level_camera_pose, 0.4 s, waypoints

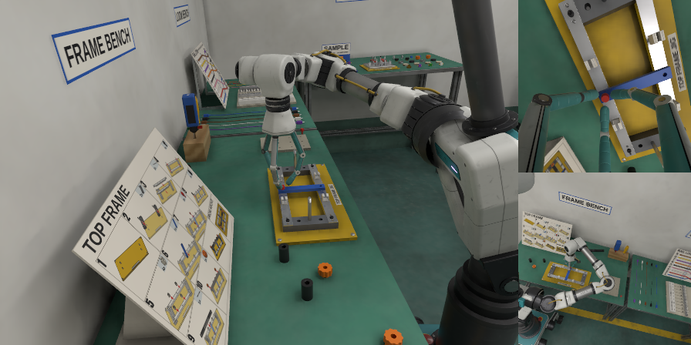R 28 460 826, 0 100 0, 64 0 -76, 22, tips 0 -18 200, 15 9 199, -15 9 200. Base. Camera 510, -3 46 89, 100 7 0
R507615457500600500564500424022t500500500i500500500m500500500 B500500500

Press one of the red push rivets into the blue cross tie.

R507617456500600500564500424022
